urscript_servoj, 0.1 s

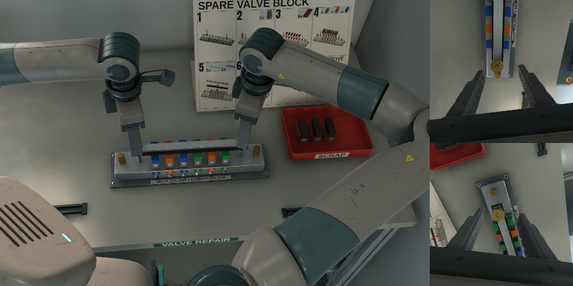R joints 114 65 -110 119 -81 87 167, 506 -373 957, 0 0 -100, -90 43 0, 64. L joints 93 3 -83 97 93 -96 -165, 508 -113 958, 0 0 -100, -99 -17 0, 64. Torso joints 639. Base. Camera -112 -177 1854, 55 -11 -83, -11 -99 5
servoj([1.9934, 1.1345, -1.9199, 2.0718, -1.4080, 1.5150, 2.9191]) # right
rq_move(128) # right
servoj([1.6154, 0.0449, -1.4474, 1.7008, 1.6221, -1.6834, -2.8834]) # left
rq_move(128) # left
set_torso([0.639])
set_base([0.000, 0.000, 0.0000])

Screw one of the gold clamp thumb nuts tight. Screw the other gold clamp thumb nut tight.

servoj([2.0837, 1.2314, -1.8905, 2.1522, -1.3471, 1.6164, 2.9158]) # right
servoj([1.6714, 0.0843, -1.4048, 1.8407, 1.7068, -1.7084, -2.7701]) # left
set_torso([0.638])
set_base([0.000, 0.000, 0.0004])
